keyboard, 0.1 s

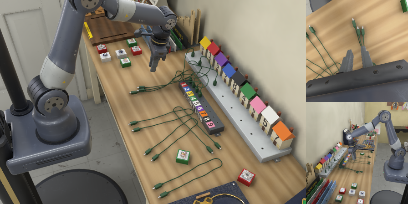R -4 855 1087, -20 98 -1, -19 -3 98, 22. Base. Camera 1848, 0 70 72, 100 0 0

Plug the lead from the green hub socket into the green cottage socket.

> a5 f15 w1 k1 j4
